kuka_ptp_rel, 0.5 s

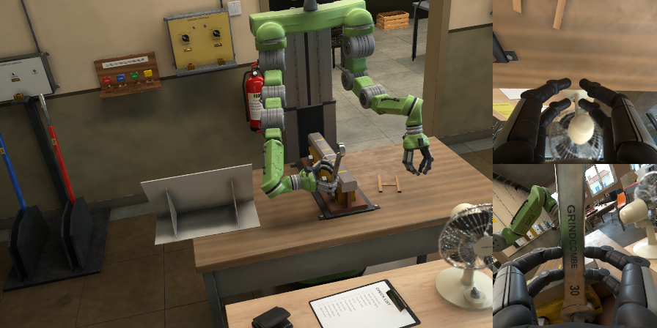R joints 15 33 33 1 132 -131 52, 590 -85 181, 0 100 0, 88 0 -47, 25, tips 18 -22 129, 18 19 129, -18 19 129, -18 -23 130. L joints 6 -11 77 42 36 -107 -61, 602 241 135, 34 1 -94, 0 100 1, 11, tips 18 14 147, 18 -14 147, -18 -14 146, -18 14 147. Torso joints 725. Base. Camera 2037 -571 1099, -87 9 -48, 16 98 -12

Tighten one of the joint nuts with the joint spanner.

R: PTP_REL {A1 -0.18, A2 7.69, A3 -11.00, A4 1.29, A5 -0.59, A6 0.29, A7 2.05}
R: GRIP(9.6)
R: SET_index({index_x 0.0, index_y 0.9, index_z 1.1})
R: SET_middle({middle_x 0.0, middle_y -0.2, middle_z 0.9})
L: PTP_REL {A1 -0.01, A2 0.07, A3 -0.04, A4 -0.03, A5 -0.01, A6 0.00, A7 0.01}
L: GRIP(11.2)
